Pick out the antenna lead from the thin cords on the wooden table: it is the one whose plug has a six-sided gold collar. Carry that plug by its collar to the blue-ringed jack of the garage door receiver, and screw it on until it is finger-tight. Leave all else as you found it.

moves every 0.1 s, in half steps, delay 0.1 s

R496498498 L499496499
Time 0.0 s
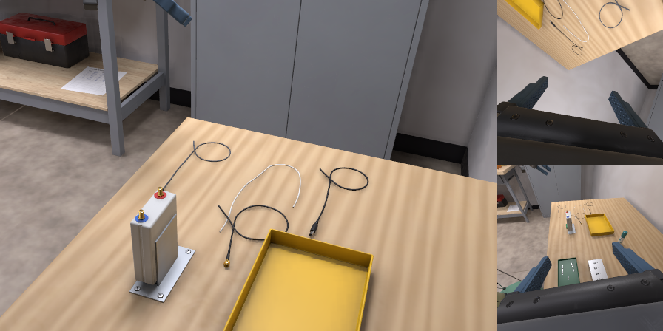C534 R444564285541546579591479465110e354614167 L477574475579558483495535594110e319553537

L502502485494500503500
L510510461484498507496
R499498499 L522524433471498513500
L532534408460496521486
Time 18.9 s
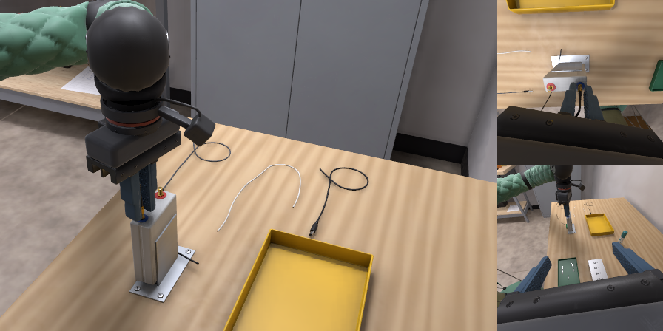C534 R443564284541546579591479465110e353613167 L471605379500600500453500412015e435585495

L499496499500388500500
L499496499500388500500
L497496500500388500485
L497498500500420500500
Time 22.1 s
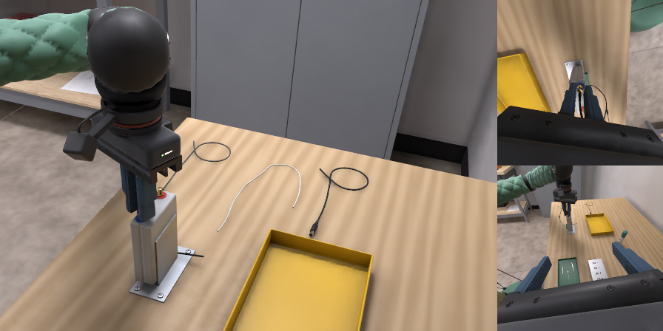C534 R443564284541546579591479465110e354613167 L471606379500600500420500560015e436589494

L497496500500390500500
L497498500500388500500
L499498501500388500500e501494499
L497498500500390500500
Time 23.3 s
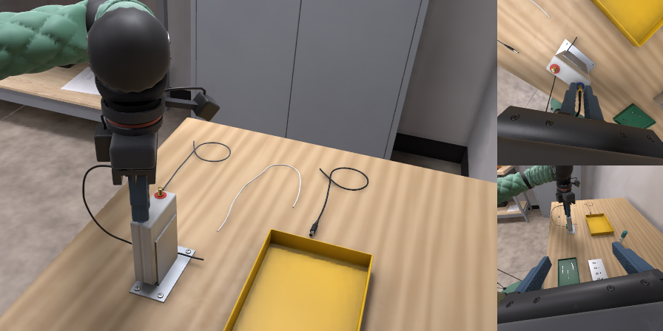C534 R443564284541546579591479465110e354613167 L471606379500600500522500402015e435584495

L499496501500444500500
hold
L499498501500498500500
hold
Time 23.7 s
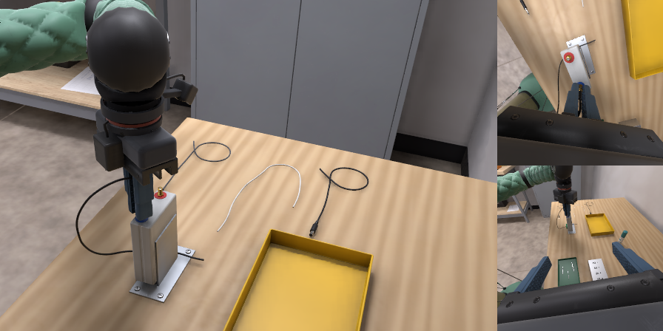C534 R443564284541546579591479465110e353613167 L471605379500600500563500423008e434583495

hold
hold
L499498501500546500500
L499498501500590500500
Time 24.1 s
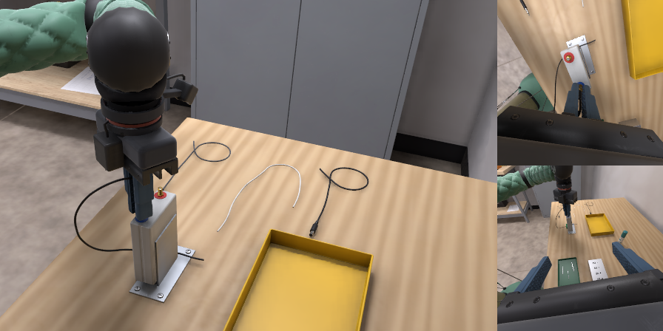C534 R443564284541546579591479465110e353613167 L471605379500600500563500423008e435583495

L499498501500608500500e507510490
L499498501500610500500
L499498501500614500500e506506492
L500498500500610500500
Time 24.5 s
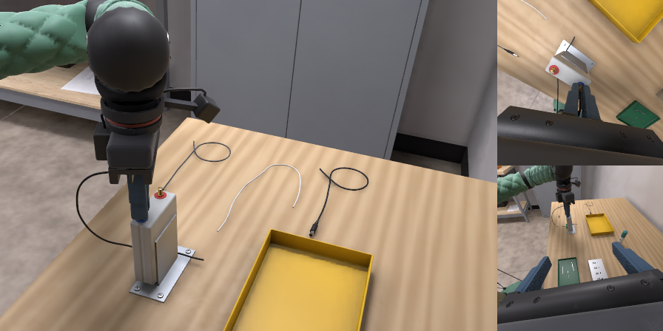C534 R443564284541546579591479465110e354613167 L471606379500600500496500400008e435585495

L499498499500612500500
L499498499500610500500
L499498499500610500500e507508490
L499498499500612500500
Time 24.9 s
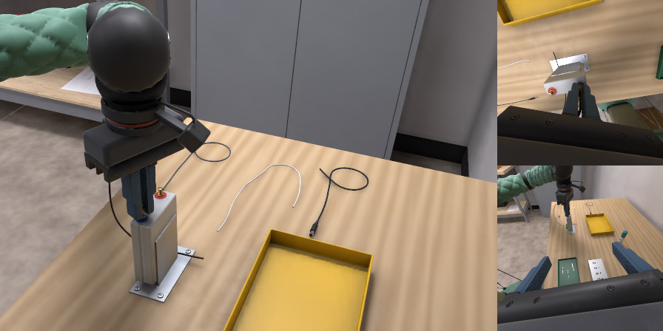C534 R443564285541546579591479465110e354613167 L471606379500600500432500427008e435586494

L499498499500612500500
L497498500500612500500e506508492
L497498500500612500500
L497498500500610500500
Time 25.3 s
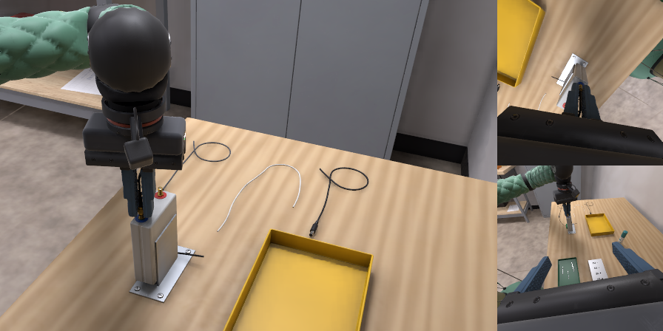C534 R444564284541546579591479465110e354613167 L471606379500600501401500510008e435587494

L496498498500612500510
L496498498499582501507e503506497
L496498498499542501500
hold
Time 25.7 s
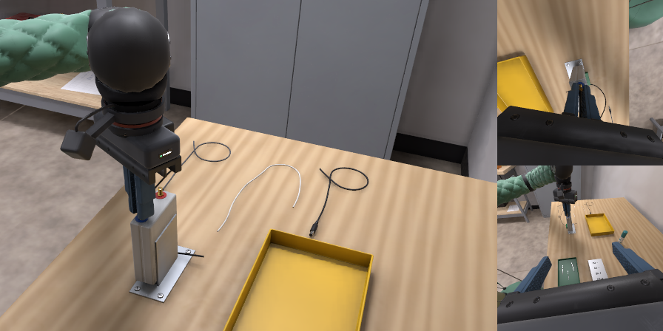C534 R444564285541546579591479465110e353613167 L471606379500600500433499574015e436588494

hold
L500496500500470500500
L500496500500426500500
L499498501501398499500
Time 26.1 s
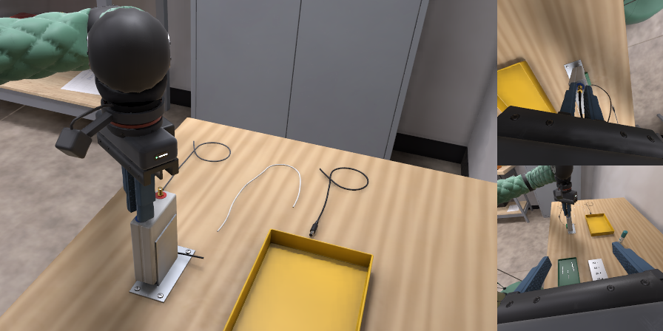C534 R443564284541546579591479465110e353613167 L471606379499600500431499573015e436588494

L497498500501388499500
L497496500499386499500e501494499
L497496500499388499500
L499496501500388500500
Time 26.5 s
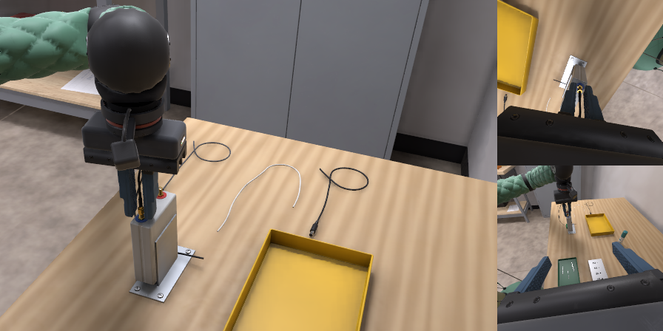C534 R443564284541546579591479465110e353613167 L471606379500600500400500504015e435587494

L497498500500388500500e504492493
L497498500500388500500
L497496500500388500500
L497498500500388500500
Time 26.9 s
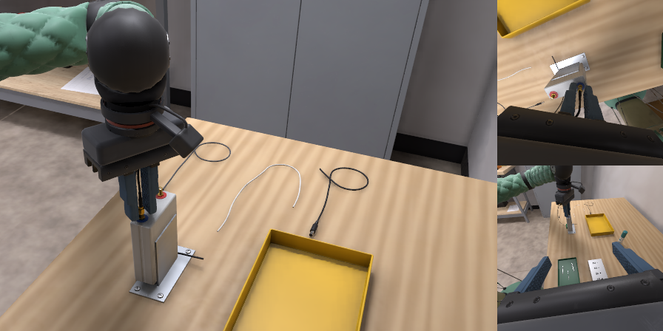C534 R444564284541546579591479465110e353613167 L471606379500600500422500438015e435585495

L500498500500386500500
L500498500500388500500e503492497
L497496500500388500500
L497494500499388499500
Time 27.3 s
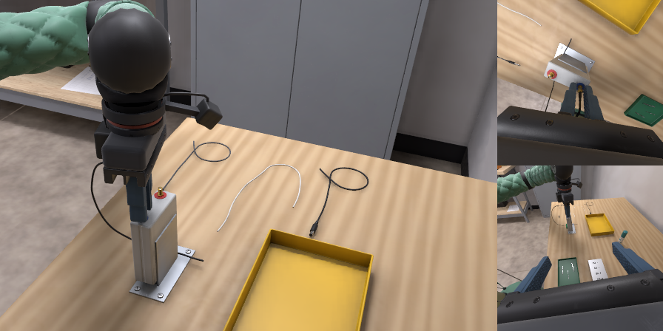C534 R443564284541546579591479465110e353613167 L471606379500600500492500400015e435584495

L497498500500402500485
L497498500500444500500
hold
hold
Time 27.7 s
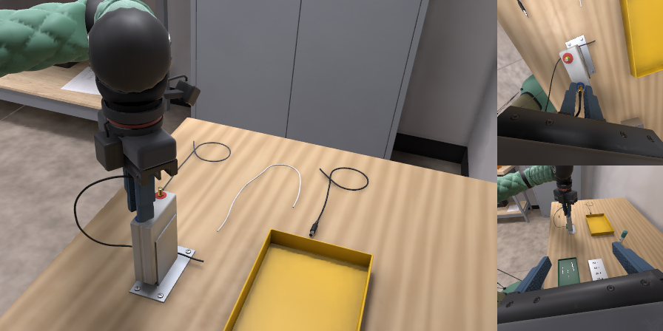C534 R443564284541546579591479465110e353613166 L471606379500600500562500422011e435583495

hold
hold
hold
hold
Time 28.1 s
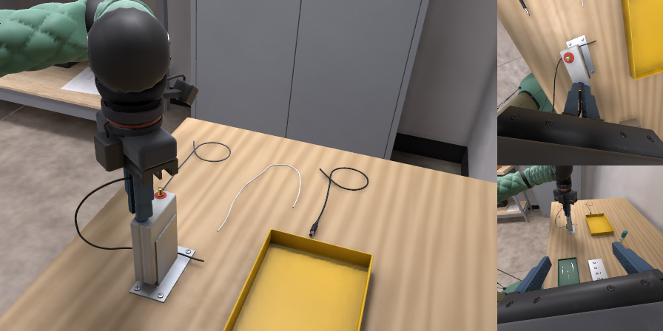C534 R443564284541546579591479465110e353613166 L471606379500600500563500422008e435583495

L499498501500544500500
L499498501500590500500e506504495
L499498501500610500500
L499498501500610500500
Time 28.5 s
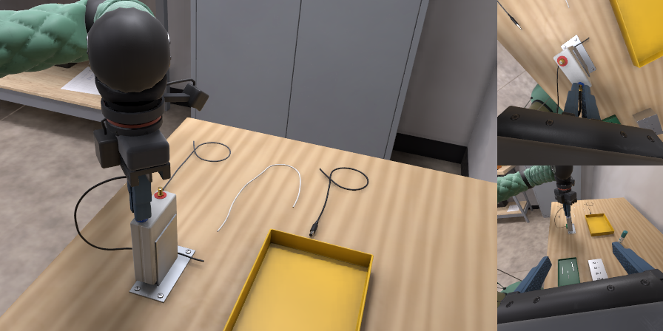C534 R443564284541546579591479465110e353613167 L471606379500600500545500411008e435584495

L499498501500610500500
L499498499500612500500e506508495
L499498499500612500500
L499498499500614500500
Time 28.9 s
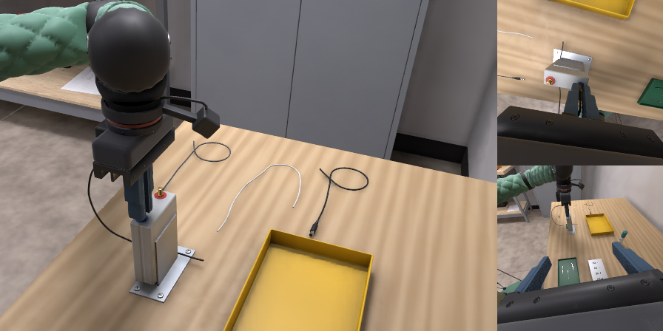C534 R443564284541546579591479465110e354613167 L471606379499600500458500409008e435585495

L499498499500612500500
L499498499500610500500e506510495
L497498500499614499500
L497498500500612500500
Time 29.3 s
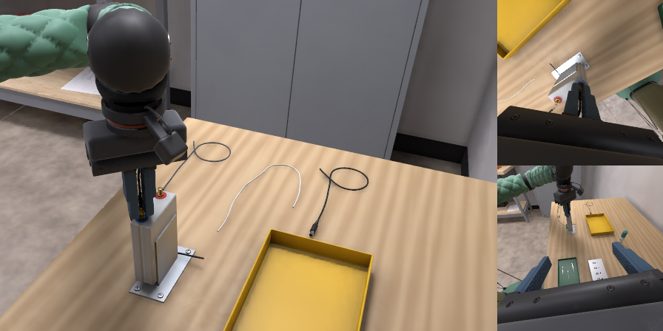C534 R443564285541546579591479465110e353613167 L471606379500600501405500470008e435587494

L497498500500614500500e506510492
L496498498499610501500
L496498498499610501510
L497498500500584500507e506508492
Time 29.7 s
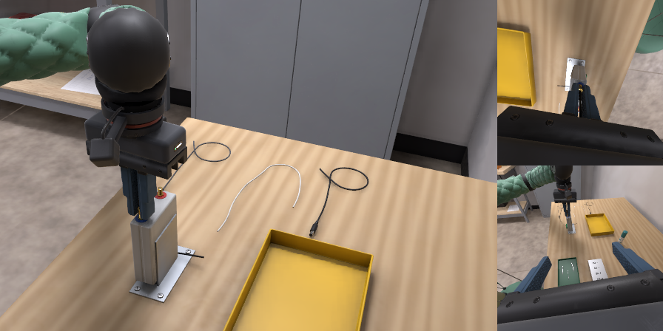C534 R443564284541546579591479465110e354614167 L471606379500600500412500548008e435588494

L496498498500542500500
hold
hold
L499496501500472500500
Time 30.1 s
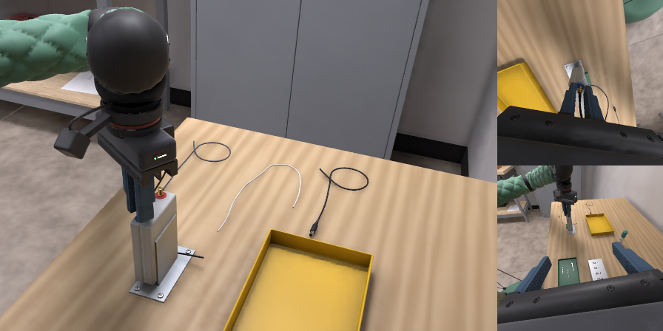C534 R443564284541546579591479465110e354614167 L471606379500600500437500577015e436589494

L499496501500428500500
L499496501500396500500e501492499
L499496499500390500500
L497496500501388499500
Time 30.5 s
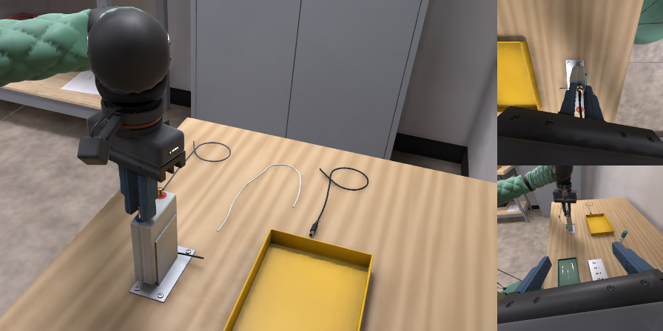C534 R443564284541546579591479465110e354613167 L471606379500600500415500552015e435588494

L497500500500388500500
L499498501500388500500
L499498501500390500500e503496497
L497496500500390500500
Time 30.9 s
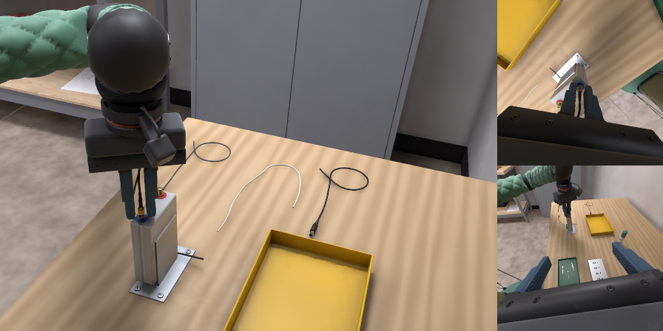C534 R443564284541546579591479465110e354613167 L471606379500600500407500464015e435587494

L499496499500388500500
L499496499500386500500e503490497
L497498500501388499500
L497496500501388499500
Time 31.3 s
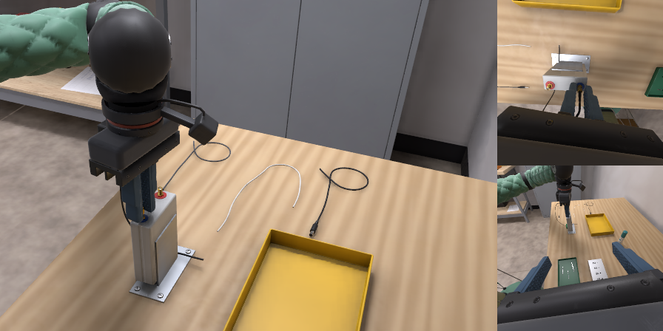C534 R443564284541546579591479465110e354613167 L471606379499600500462500408015e435585495

L497498500500390500500
L499498501499388499500
L499498501499400499485
L497496500500442500500
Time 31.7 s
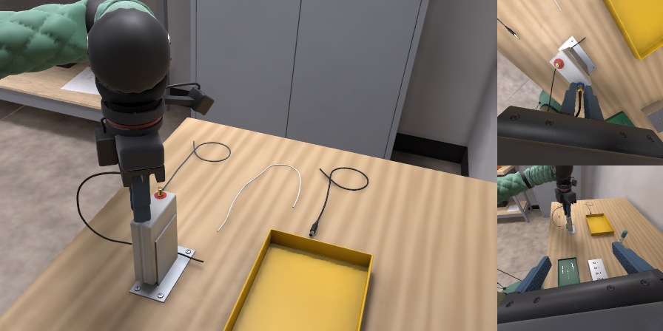C534 R443564284541546579591479465110e354613167 L471606379500600500532501405015e435584495

hold
hold
hold
hold
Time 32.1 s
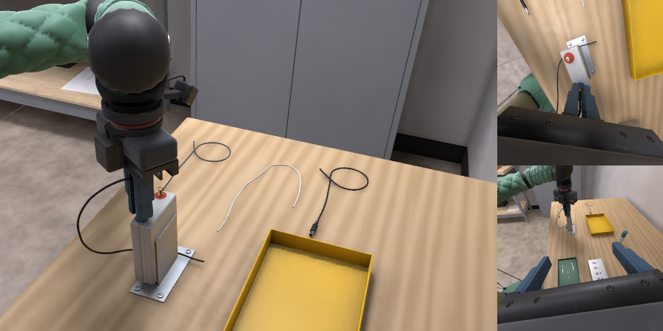C534 R444564284541546579591479465110e354613167 L471606379500600500564500423008e435584495

hold
L497496500500546500500e504500496
L497496500500590500500
L497496500500608500500
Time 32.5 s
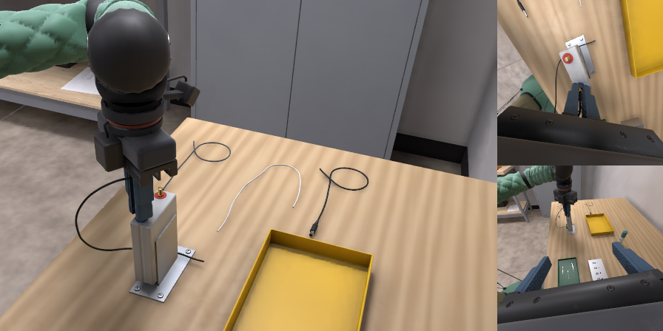C534 R443564284541546579591479465110e354613167 L471606379500600500561500421008e435584495

L497496500500610500500
L497496500500610500500e507508490
L497496500500614500500
L497496500500612500500
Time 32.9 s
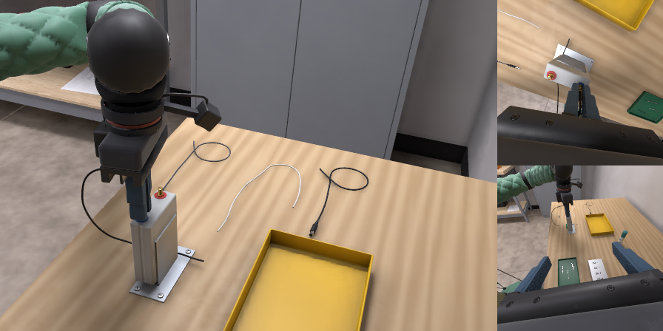C534 R443564284541546579591479465110e354613167 L471606379500600500477500403008e435585495

L497496500500612500500e506504492
L497496500500612500500
L497496500500610500500
L497496500500614500500
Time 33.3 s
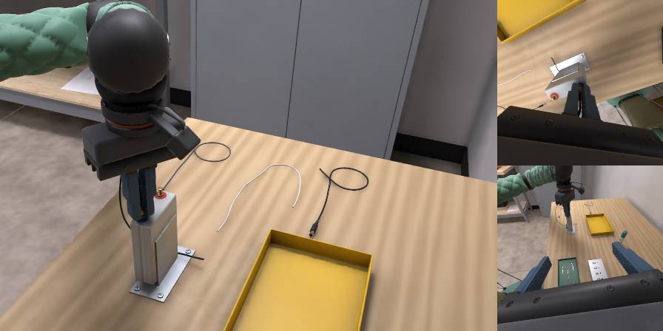C534 R443564285541546579591479465110e353613167 L471606379500600500413500450008e435586495

L497496500500612500500
L497496500500610500500e506504492
L497496500500610500500
L497496500500610500510
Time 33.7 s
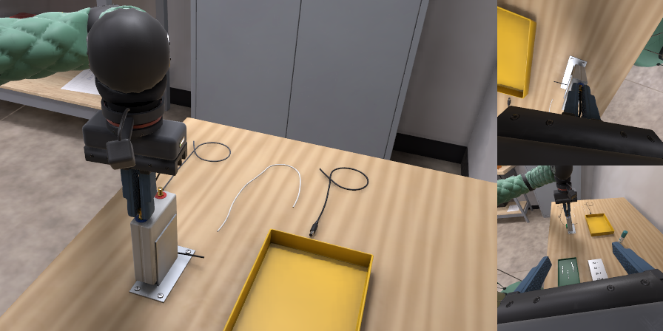C534 R444564285541546579591479465110e353613167 L471606379500600500402500520008e435588494

L497496500500584500507
L497496500500538500500
hold
hold
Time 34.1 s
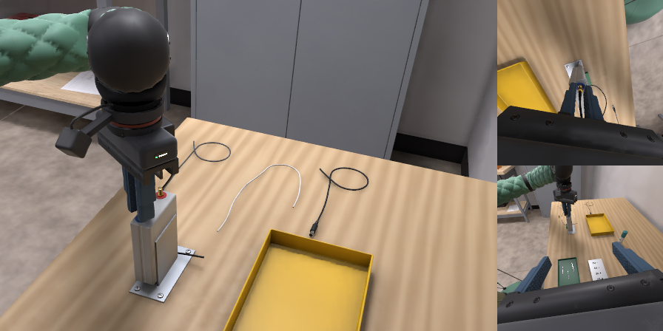C534 R443564284541546579591479465110e353613167 L471606379500600500436500577015e435589494

L499498501500472500500
L497498500500428500500
L497498500500398500500e503496497
L499498499500388500500
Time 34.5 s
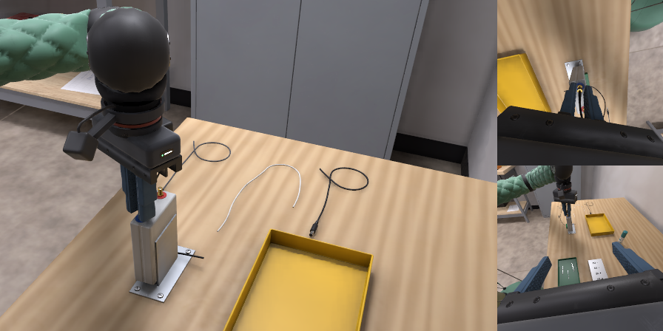C534 R443564284541546579591479465110e353613167 L471606379500600500426500568015e435589494

L499496501500386500500
L497496500500390500500e503492497
L499496501500390500500
L497496500500390500500
